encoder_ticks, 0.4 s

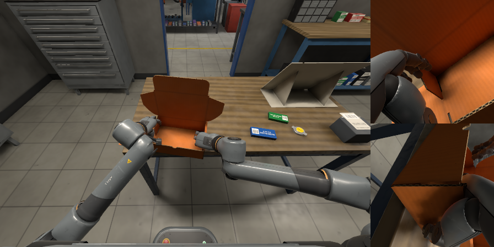R joints 30 62 -70 123 -1 -39 12, 506 -94 828, 61 -19 -77, 29 96 -1, 7, tips 17 39 122, 25 61 124, 6 63 124, -14 66 120. L joints 3 26 -30 126 0 -76 33, 511 145 874, 14 1 -99, -98 13 -14, 96, tips 17 20 118, 30 -113 119, 6 -113 120, -19 -114 117. Torso joints 639. Base. Head 0 49. Camera 123 0 1392, 66 0 -75, 0 -100 0
2388,2753,1247,3452,2041,1599,2188,7,17,39,122,25,61,124,6,63,124,-14,66,120,2080,2346,1711,3485,2050,1181,2421,96,17,20,118,30,-113,119,6,-113,120,-19,-114,117,639,0,0,2048,2049,2602

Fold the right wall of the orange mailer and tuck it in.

2356,2728,1258,3423,1969,1607,2194,0,18,43,121,25,60,123,6,62,123,-14,66,120,2101,2340,1716,3447,2099,1147,2411,96,17,20,118,30,-114,119,6,-97,126,-19,-115,117,639,0,0,2048,2049,2602
